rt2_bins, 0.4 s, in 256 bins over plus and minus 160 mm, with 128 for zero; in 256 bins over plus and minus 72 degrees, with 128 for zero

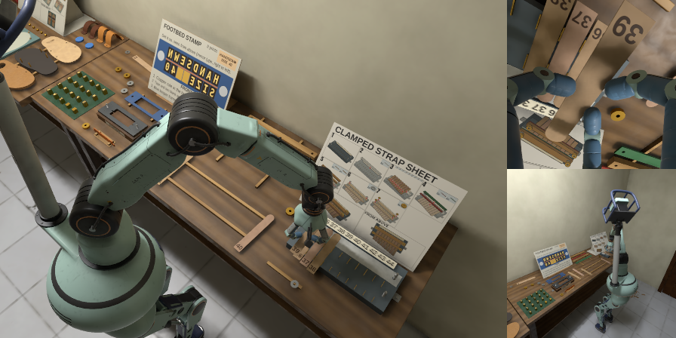R 342 -406 919, 0 1 -100, 0 100 1, 30, tips 0 -25 133, 19 12 131, -18 12 132. Base. Camera -191 -637 1954, 48 39 -79, 63 -77 0

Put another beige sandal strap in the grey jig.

0 134 67 113 128 128 128 228 128 128 128 128 128 128 128 128 128 128 128 128
